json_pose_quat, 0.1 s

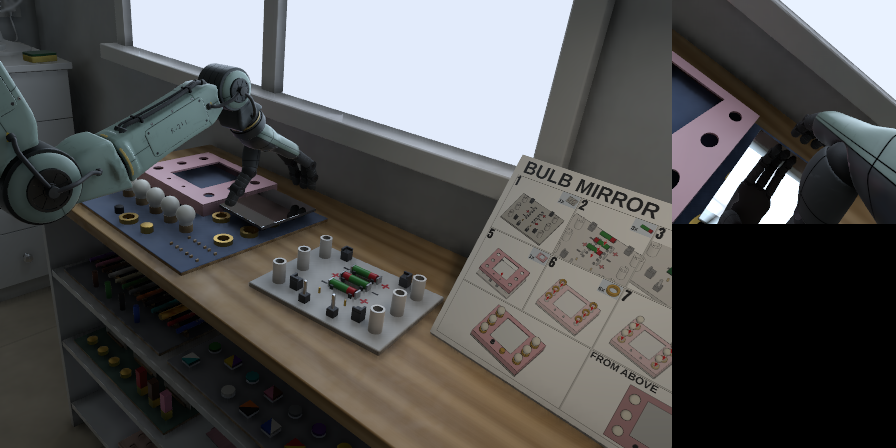R 678 60 63, 0 0 -100, 100 -1 0, 115, tips 20 -33 136, 27 146 136, 5 146 136, -16 147 131. Base. Camera -21 -716 498, 69 58 -43, 67 -74 9
{"arm": {"position": [0.678, 0.060, 0.063], "rotation": [0.002, -0.709, -0.705, 0.001], "gripper": 0.115, "thumb": [0.020, -0.033, 0.136], "index": [0.027, 0.146, 0.136], "middle": [0.005, 0.146, 0.136], "ring": [-0.016, 0.147, 0.131]}, "base": [0.000, 0.000, 0.000]}

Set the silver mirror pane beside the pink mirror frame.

{"arm": {"position": [0.679, 0.061, 0.044], "rotation": [0.001, -0.709, -0.705, 0.000], "thumb": [0.020, -0.034, 0.136], "index": [0.027, 0.145, 0.135], "ring": [-0.016, 0.147, 0.132]}, "base": [0.000, 0.000, -0.001]}
